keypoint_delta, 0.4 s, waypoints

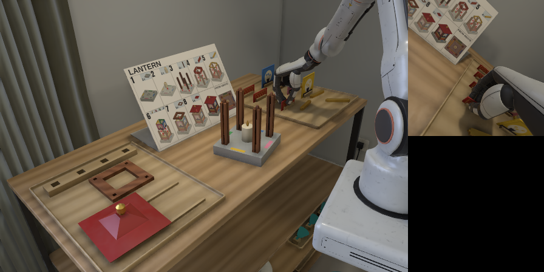R 302 538 1231, -2 100 7, -71 -6 70, 7, tips 22 52 177, 34 81 178, 9 81 178, -14 57 94, -30 56 85. Base. Camera 585, -3 49 87, 100 6 0

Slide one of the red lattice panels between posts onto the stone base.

R500497500495500505505500495t500507498i500495499m500496499r500500500l501500500 B500500500
